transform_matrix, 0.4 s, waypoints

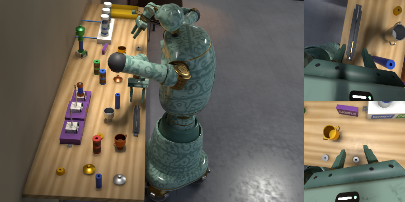R 340 -497 117, 49 13 -86, 26 -97 0, 54. L 293 169 80, 2 50 -86, 100 -2 1, 50. Base. Camera 314 1604 1259, -6 -77 -63, -100 0 9
right matrix: 0.835 0.259 0.486 0.340 0.222 -0.966 0.133 -0.497 0.504 -0.003 -0.864 0.117; gripper: 0.054
left matrix: 0.011 1.000 0.016 0.293 0.864 -0.018 0.504 0.169 0.504 0.009 -0.864 0.080; gripper: 0.050
base: 0.000 0.000 0.000

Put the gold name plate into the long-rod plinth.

left matrix: 0.006 1.000 0.004 0.290 0.866 -0.007 0.500 0.169 0.500 0.000 -0.866 0.063
